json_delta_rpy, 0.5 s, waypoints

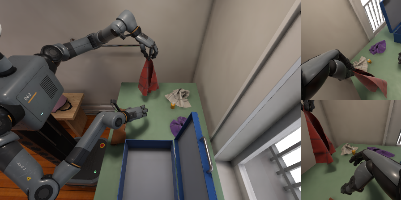R 539 79 124, -13 70 -71, 98 18 0, 77, tips 17 0 124, 28 93 125, 6 94 125, -17 93 121. L 604 293 342, 1 1 -100, -99 16 -1, 2, tips 16 -46 123, 24 -54 126, 6 -74 124, -15 -74 121. Base. Camera 666 -450 825, -5 65 -76, 100 5 -2

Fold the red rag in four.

{"right": {"position": {"x": 0.7, "y": -0.3, "z": -0.6}, "thumb": {"thumb_x": 0.1, "thumb_y": 0.1, "thumb_z": 0.0}, "index": {"index_x": -0.4, "index_y": -0.2, "index_z": 0.0}, "ring": {"ring_x": 0.2, "ring_y": 0.2, "ring_z": 0.0}}, "left": {"position": {"x": -0.9, "y": -0.1, "z": 0.6}, "rotation": {"roll": -0.2, "pitch": 0.1, "yaw": -0.8}, "grip": 0.00, "thumb": {"thumb_x": 4.1, "thumb_y": -14.6, "thumb_z": -5.2}, "index": {"index_x": -1.1, "index_y": 11.6, "index_z": -4.4}, "middle": {"middle_x": 0.0, "middle_y": -0.1, "middle_z": -0.2}, "ring": {"ring_x": 0.5, "ring_y": 0.5, "ring_z": 0.1}}, "base": {"forward": -0.4, "left": 0.0, "turn_left": 0.0}}
